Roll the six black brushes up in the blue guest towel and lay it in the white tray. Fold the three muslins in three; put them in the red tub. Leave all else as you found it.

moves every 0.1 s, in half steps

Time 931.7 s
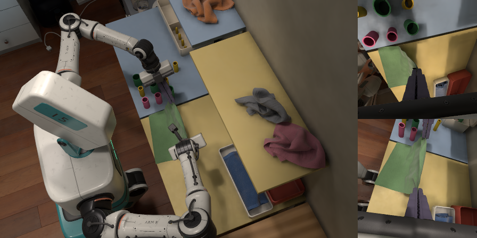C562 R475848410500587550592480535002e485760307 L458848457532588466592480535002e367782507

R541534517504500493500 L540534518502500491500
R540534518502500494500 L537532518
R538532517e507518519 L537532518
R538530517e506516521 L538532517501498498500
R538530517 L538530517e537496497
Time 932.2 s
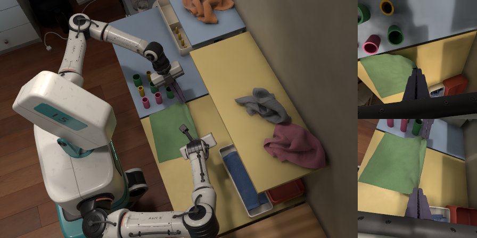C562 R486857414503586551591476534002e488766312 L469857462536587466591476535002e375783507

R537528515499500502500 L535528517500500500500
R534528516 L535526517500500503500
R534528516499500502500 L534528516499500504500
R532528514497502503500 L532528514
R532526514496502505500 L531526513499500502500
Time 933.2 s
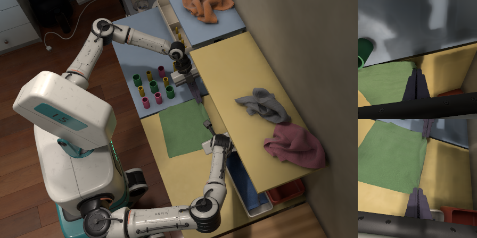C562 R504872422497588547592485535002e490784322 L487872470529589464592485535002e396787503

R522518511496502505500 L522518511498500506500
R521516510496500505500 L519516511498500506500
R518514507496500505500e498518524 L516516509499500504500
R512508505e499506517 L510508503500500503500
Re499498504
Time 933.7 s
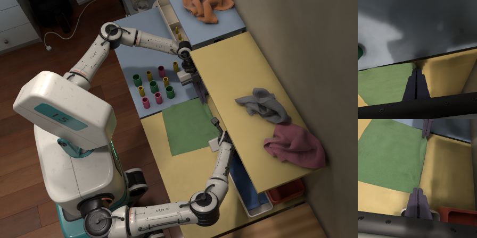C562 R508876424493590544593489535002e490789328 L491875472525589462593489535002e403790500

R500500500 L500500500
hold
hold
hold
R503500500500500503500
R504500501 L500500500499498502500
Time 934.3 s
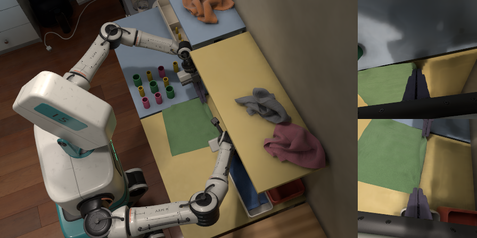C562 R508875424493589544593490535002e490789328 L491875472525589463593489535002e403790500

R507502504499498502500 L503502500499498504500
R512502505497498503500 L504502498499498504500
R516502506496498505500 L504502498498496506500
R516502506498498506500 L504502498498496506500
R517502504496498507500 L506502500498496506500
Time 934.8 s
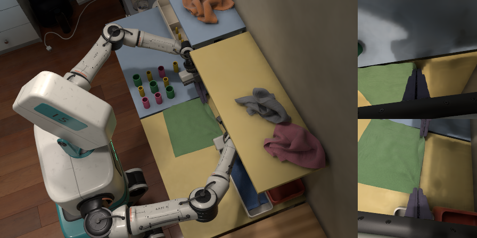C562 R512876426489590542593494537002e489792332 L492875471522590462592494538002e406790499

R517502504496498505500 L504502501498496506500
R515502504496498505500 L504502501498496506500
R512502505 L503500500498496506500
R509500505497500503500 L503500500
R506500502 L501500498499498502500
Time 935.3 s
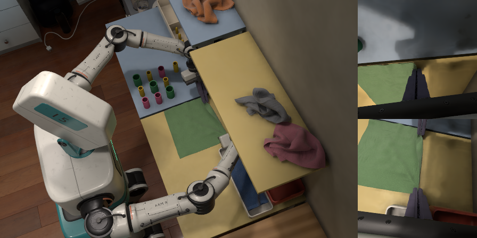C562 R515876427484591539592499538002e487795339 L493876471519590460591499542002e409791497

hold
hold
hold
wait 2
R503500500502500501507 L502500501500500500510
R504500501502500501513 L503500503500500500513
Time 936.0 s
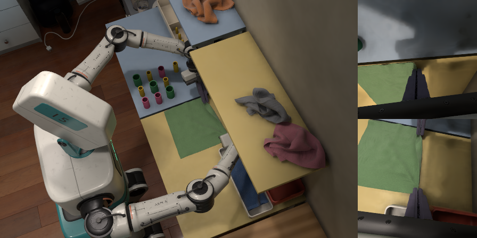C562 R516876427484591539592500538002e486796340 L493876472519590460591500542002e409791497

R503498503 L504500501
R503498503500500500519 L504498501500500500520
R504498501 L504498501
R504498501 L503498503
R502496501501500498500 L502496501501500498500
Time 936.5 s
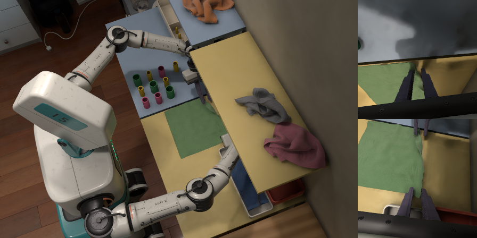C562 R517876427484590540592500538022e486796341 L494875472519590460591500542022e410791497

R500494500501500496504 L502492504501500496504
R500488497504502493500 L500488506501502493500
R500484497508502488503 L502482507499502489504
R500480497509502487500e512470458 L502478510500502487500
R498478499510502488503 L502476510502504486503
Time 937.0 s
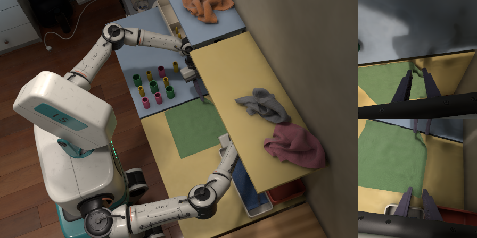C562 R517873427491590543592492537029e489791333 L494872473524589460591493541030e405790499

R498478499510502488500 L502478510500504484500
R497482497508502488500 L501482508500502487500
R497486497506500492500 L500488506499502492500
R498492499504500495500 L502492504500502494500
L500496503
